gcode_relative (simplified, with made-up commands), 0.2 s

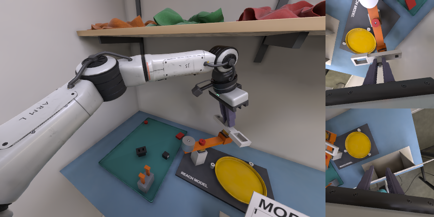R 335 -299 323, 0 -1 -100, -65 -76 1, 40. L 560 -114 253, 22 -37 -90, 86 50 0, 16. Base. Camera 155 29 530, 80 27 -54, 32 -95 0

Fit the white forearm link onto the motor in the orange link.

T2 G91 G1 X-14.2 Y-34.2 Z4.5 A-0.3 B0.0 C2.9 S0.1
